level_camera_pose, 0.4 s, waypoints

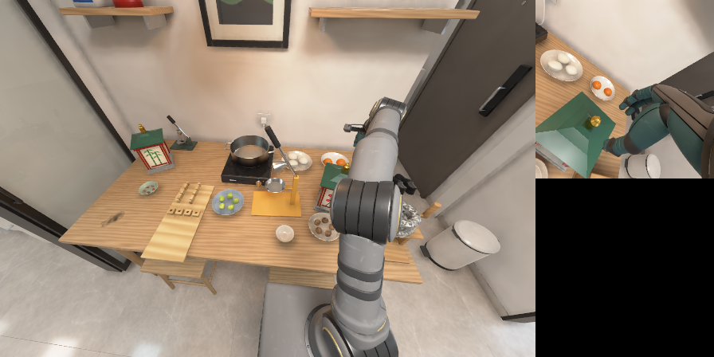R 328 394 533, 0 100 0, 38 0 92, 50, tips 13 8 104, 20 70 106, 6 71 105. Base. Head 6 46. Camera 789, 0 72 70, 100 0 0
R582599383500600500538500592050t500500500i500500500m500500500 B500500500 E500500

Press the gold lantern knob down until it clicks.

R581591379500600500538500592050
